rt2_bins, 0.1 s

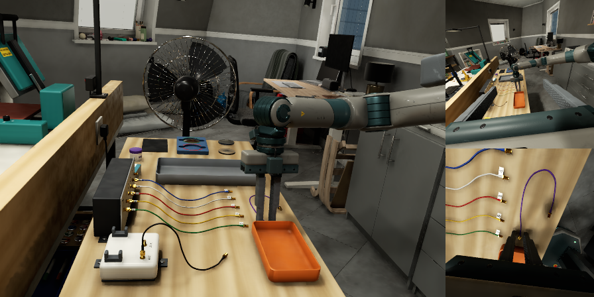R 635 -332 14, -4 15 -99, -97 -25 0, 20. L 503 126 424, 18 -94 -28, -98 -19 2, 128. Camera 734 451 442, 2 -95 -31, -100 -5 8

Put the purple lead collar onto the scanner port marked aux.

0 128 128 128 128 128 128 255 128 128 128 128 128 128 0
